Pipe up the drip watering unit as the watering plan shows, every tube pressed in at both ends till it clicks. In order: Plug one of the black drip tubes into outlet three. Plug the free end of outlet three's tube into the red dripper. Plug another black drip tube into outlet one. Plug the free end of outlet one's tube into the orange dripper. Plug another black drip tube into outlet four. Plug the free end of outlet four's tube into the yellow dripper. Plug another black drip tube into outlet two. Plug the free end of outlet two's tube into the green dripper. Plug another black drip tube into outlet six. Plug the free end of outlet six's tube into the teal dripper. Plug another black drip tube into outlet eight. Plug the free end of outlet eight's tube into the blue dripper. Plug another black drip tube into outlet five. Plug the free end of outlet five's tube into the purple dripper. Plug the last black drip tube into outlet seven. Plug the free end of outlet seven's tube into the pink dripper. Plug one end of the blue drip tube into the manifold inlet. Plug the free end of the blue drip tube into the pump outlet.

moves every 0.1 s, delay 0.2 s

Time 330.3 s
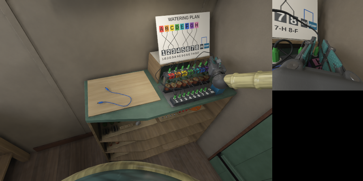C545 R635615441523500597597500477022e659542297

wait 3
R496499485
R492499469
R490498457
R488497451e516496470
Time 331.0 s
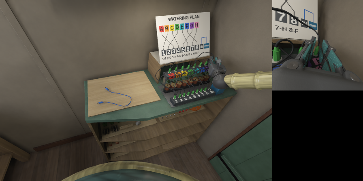C545 R634615435523500597597500477022e662542292

R487497449e516495467
R485497450500499500500e516497467
R479501452498496500500e515499468
R473505457496492499503e513500470
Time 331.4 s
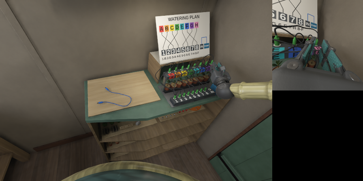C545 R629614416523500597597500477022e669540278

R466510467494488499500e509500477
R462514475493485500503e506498483
R460516481492483500500
R461516483492483500500
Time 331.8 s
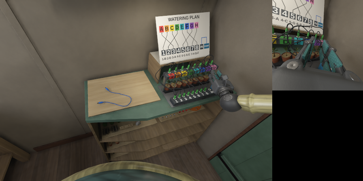C545 R616617399509507599600498491027e673540268

R462515483492483500500
R464515484492484500503
R469513487493486499500e499497500
R475510490495489499500e499497501
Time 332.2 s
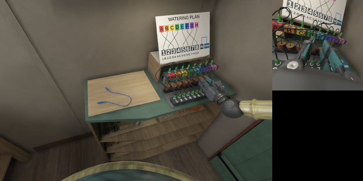C545 R598625390483520596598499518030e673540266

R483506493496492500500
R490504496497495500500
R495501498499497500500
hold
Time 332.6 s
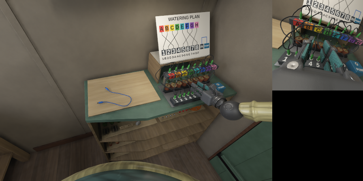C545 R591628387472525593596499529030e673539266

R499500500
hold
hold
R497501512500498500500
R494502524500495500497
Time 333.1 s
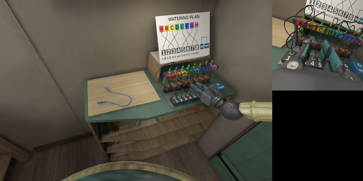C545 R590628386470526592595499531030e673539266

R492503529499494500500
R492502528499494500500e494506520
R492502527500494500500e495509519
R492504525500495500500e496511517
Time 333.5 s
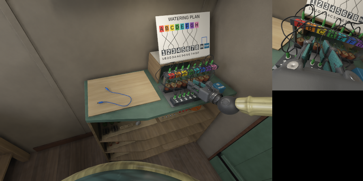C545 R587629396464526590593500537027e671542274

R493507520500497500500e496512516
R495507514500498500500e496508513
R496506508e497506510
R496505505e498504507
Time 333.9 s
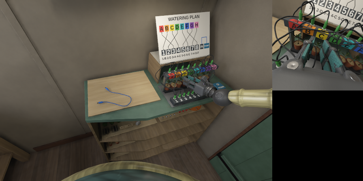C545 R584632407458526587590500543027e669546281

R498503503e498502505
R499502501e499501502
Re500500500
hold
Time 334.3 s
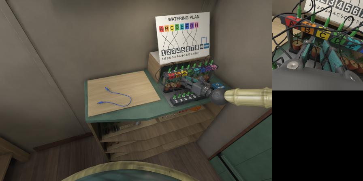C545 R584634408458527587590500543027e669547283

hold
R499500501
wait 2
R498499500501500501473
hold
R499499499503500501500
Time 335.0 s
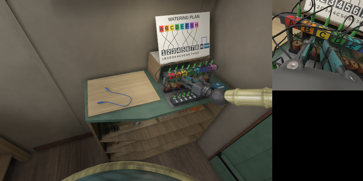C545 R584633408458526587590500543024e669548283

R500497498506500502500
R501496496509500503500
R502495495510500503500
R502495495511500503500
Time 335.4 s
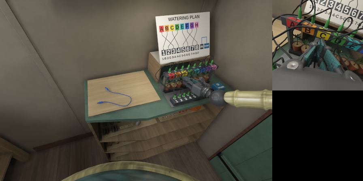C545 R584632408458520589590500543002e671553281

R501495495511500504500
R500496494511499503500
R501497495509499503500
R501499497506500502500
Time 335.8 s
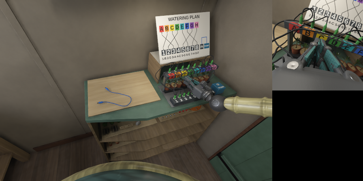C545 R584630405457502590590497543002e674562278

hold
hold
hold
hold
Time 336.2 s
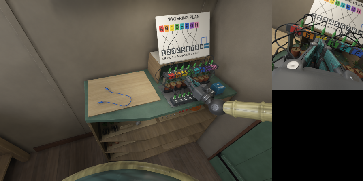C545 R585630405457496590590496543002e675564278

hold
Re504507494
Re505516492
Re506518490
Re507520487
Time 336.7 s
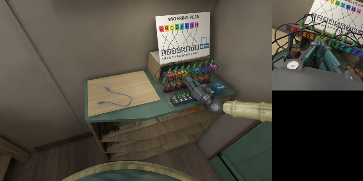C545 R585630405457496590590496543002e676568276

Re506521488
hold
Re505517490
hold
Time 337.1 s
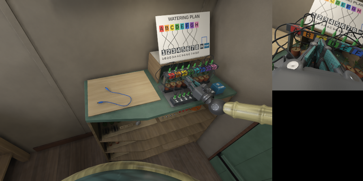C545 R585630405457496590590496543002e678575272

hold
R500499500500500500500
hold
hold
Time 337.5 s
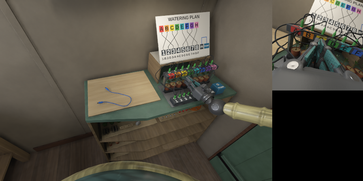C545 R584630405457496590590496543002e678579270

hold
R500500500
hold
hold
hold
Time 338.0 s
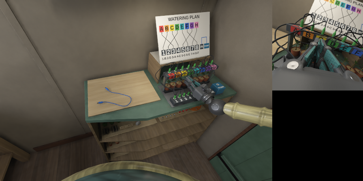C545 R585630405457496590590496543002e679579270

hold
hold
R500500499
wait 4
R499500500
hold
hold
R500500500
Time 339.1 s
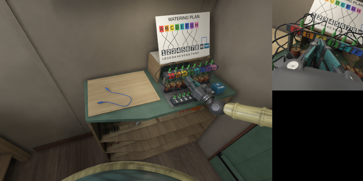C545 R585630405457496590590496543002e679579270

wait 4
R499500499499500500500
R499500499499499500500
R499500499500495500500
R498500499499492499500
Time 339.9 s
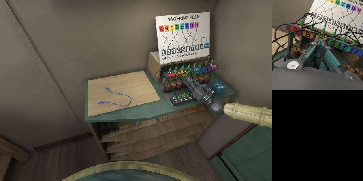C545 R585630404456497590590497544002e679579270

R496501498497489498500
R494502499496487498500
R494502501494490497500
R495503503492493496500
